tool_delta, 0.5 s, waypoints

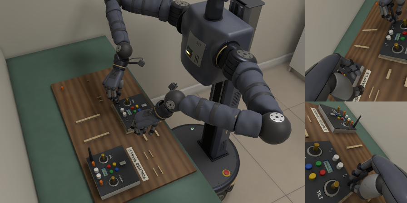R -157 947 999, 1 100 -10, -50 -8 -86, 2, tips 14 36 124, 25 55 126, 6 52 124, -10 43 56, -22 42 51. L -21 879 747, 0 100 -1, 98 0 -18, 23, tips 15 -28 125, 23 -66 126, 7 -66 125, -10 -40 66, -22 -39 60. Base. Camera 1018, 1 69 72, 100 -1 0

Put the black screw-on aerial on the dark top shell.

R502500501493490614498t504513496i497491496m500498499r500499501l500500500 L499500500500500500499t500500500i500499500m500499500r500500499l500500500
